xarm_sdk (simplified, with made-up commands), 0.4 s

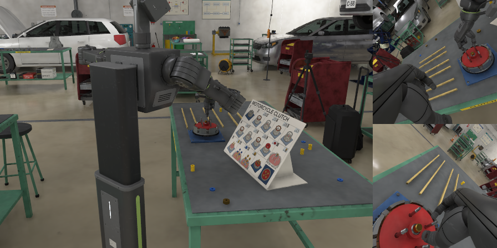R 569 65 982, 0 0 -100, 71 70 0, 15, tips 13 20 104, 13 58 105, 6 37 58, -8 36 52, -18 34 48. L 453 297 1138, 0 0 -100, -90 43 0, 34, tips 13 -8 105, 13 -71 105, 5 -37 62, -8 -34 56, -18 -33 50. Base. Camera -853 -1006 1504, 72 62 -31, 65 -76 0
right.set_servo_cartesian([569.2, 65.2, 982.3, 179.9, -0.3, 134.6])
right.set_gripper_position(155)
right.move_thumb(12.9, 20.4, 104.5)
right.move_index(12.8, 58.0, 105.2)
right.move_middle(5.6, 37.4, 57.9)
right.move_ring(-8.2, 35.5, 52.4)
right.move_little(-18.5, 33.7, 47.5)
left.set_servo_cartesian([453.4, 297.1, 1137.7, -179.9, -0.1, -115.3])
left.set_gripper_position(354)
left.move_thumb(12.7, -7.7, 104.5)
left.move_index(12.8, -70.9, 105.5)
left.move_middle(5.3, -36.9, 62.4)
left.move_ring(-8.0, -33.7, 55.8)
left.move_little(-18.1, -33.1, 50.3)
base.move(0.0, 0.0, 0.0)

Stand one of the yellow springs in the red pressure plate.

right.set_servo_cartesian([569.6, 65.2, 987.6, 179.9, -0.3, 134.7])
right.move_thumb(13.2, 20.4, 104.4)
right.move_index(12.8, 58.1, 105.2)
right.move_middle(5.7, 37.3, 61.1)
right.move_ring(-8.2, 33.5, 55.3)
right.move_little(-17.6, 32.7, 50.5)
left.set_servo_cartesian([453.6, 297.3, 1137.6, -179.9, 0.0, -115.3])
left.move_thumb(12.8, -7.7, 104.5)
left.move_middle(5.3, -37.0, 62.4)
left.move_ring(-8.1, -34.4, 55.3)
left.move_little(-18.0, -33.2, 50.3)
base.move(-0.1, 0.0, 0.0)
